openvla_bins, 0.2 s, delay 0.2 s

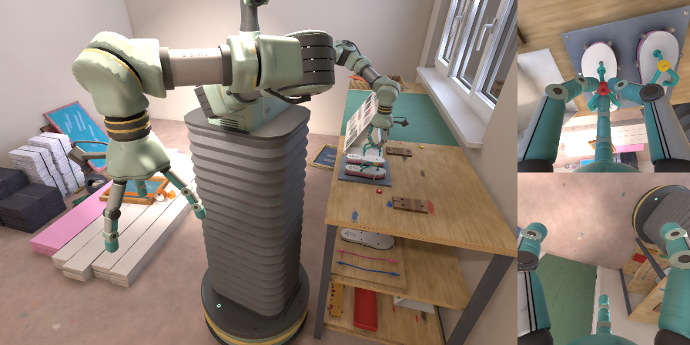R -183 70 508, 2 86 52, 48 -46 74, 142, tips 0 -82 147, 71 41 147, -71 41 147. L 538 -127 1330, 3 86 51, 4 51 -86, 14, tips 0 14 146, 13 -8 146, -14 -8 146. Base. Camera 709, -3 -86 -52

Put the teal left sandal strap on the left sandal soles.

128 128 128 128 128 128 255 128 128 128 128 128 128 128 128 128 128 128 128 128 128 128 0 128 128 128 128 128 128 128 128 128 128 128 128
